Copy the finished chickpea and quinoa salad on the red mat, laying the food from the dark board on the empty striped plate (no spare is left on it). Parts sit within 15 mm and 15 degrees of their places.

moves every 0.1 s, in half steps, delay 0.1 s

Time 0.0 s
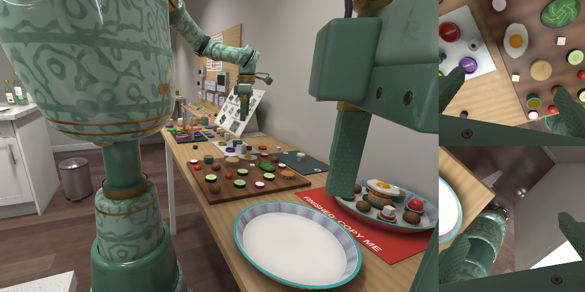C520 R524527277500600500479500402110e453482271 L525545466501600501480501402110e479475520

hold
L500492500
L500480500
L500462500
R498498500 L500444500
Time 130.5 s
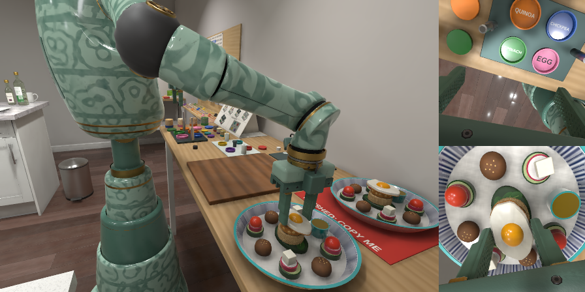C520 R542576347500600499596500529046e476494332 L440547560500600501545501411110e371479577

hold
hold
R500502500502500500517
hold
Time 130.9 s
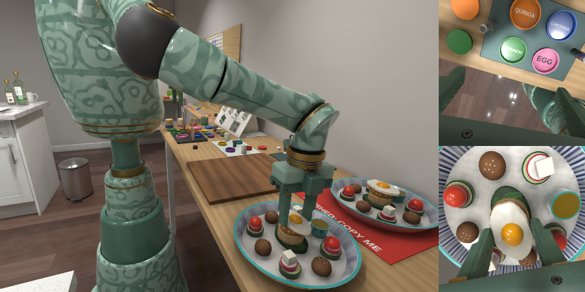C520 R542576347500600499596500529046e476494332 L440547560500600501545501411110e371479577

hold
hold
R498496502
R500464502
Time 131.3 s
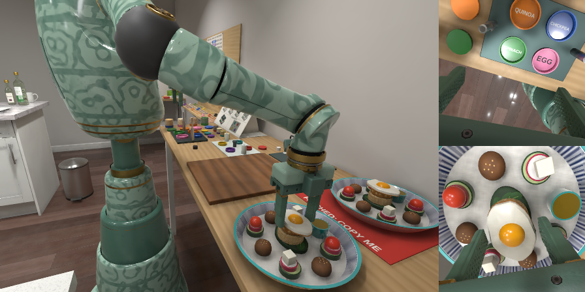C520 R542576347500600500596500529063e476494332 L440547560500600501545501411110e371479577

R503424506
R511408535502500502503
R520416574502500502508
R531438607
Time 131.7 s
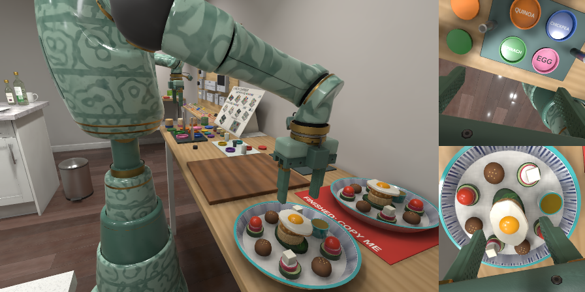C520 R544562352500600501596500529071e478485329 L440546560500600501545501411110e371479577

R537460622500500502506
R542480630
R542496632500498500503
R539518628e549574596
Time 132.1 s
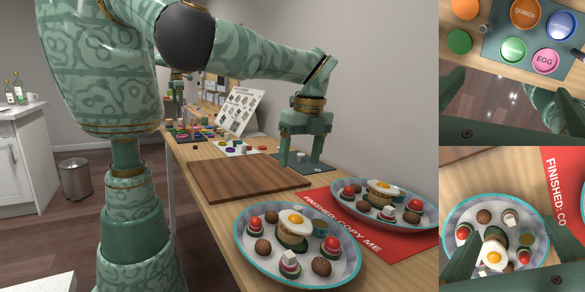C520 R551555377499600501596501529080e488492338 L440547560500600501545501411110e371479577

R534536617
R524544588
R513538549
R504524518
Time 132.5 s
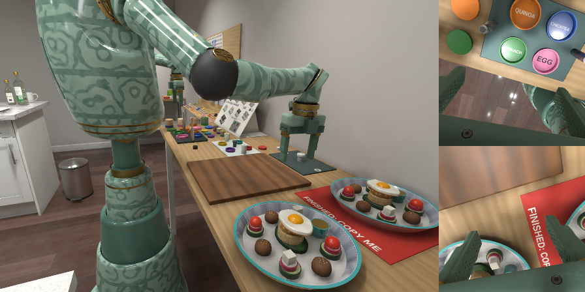C520 R558562399499600500596501529080e497505358 L440547560500600501545501411110e371479577

R501510504
hold
hold
R500500498
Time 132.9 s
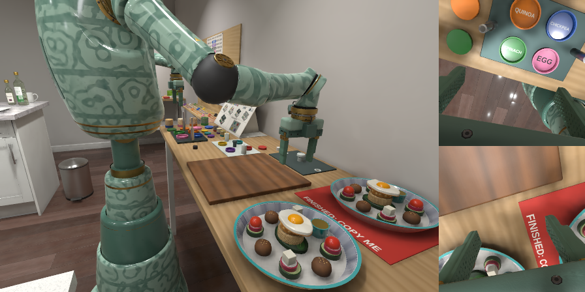C520 R558564400499600501596500529080e498506360 L440547560500600501545501411110e371479577

hold
hold
hold
hold
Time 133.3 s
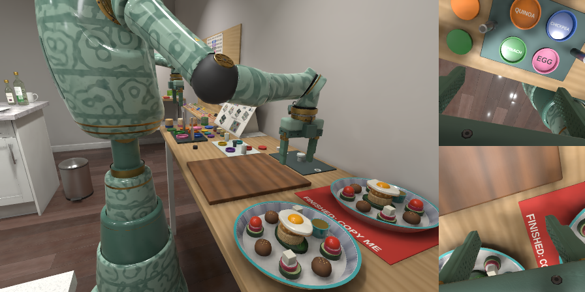C520 R558564400499600501596500529080e498506360 L440547560500600501545501411110e371479577

hold
hold
hold
hold
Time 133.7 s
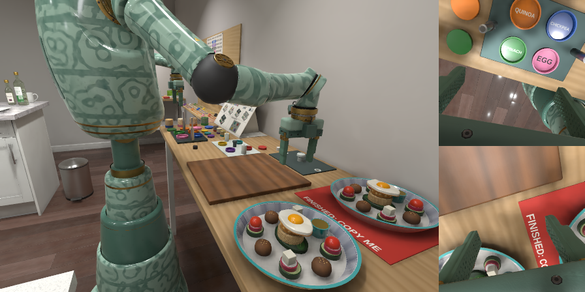C520 R558564400499600501596500529080e498506360 L440547560500600501545501411110e371479577

done
